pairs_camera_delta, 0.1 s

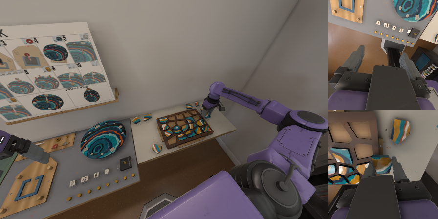R 292 29 755, 0 69 73, 88 -34 33, 44. L -388 153 296, 0 69 73, 90 -31 30, 94. Base. Camera 632, 0 -69 -72

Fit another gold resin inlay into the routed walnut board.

R: position x=-20 y=+0 z=+0 rotation rx=+0.0 ry=-20.0 rz=-21.0 grip=-9 | L: position x=+0 y=+0 z=+0 | base forward=+0 left=+0 turn_left=+0.0
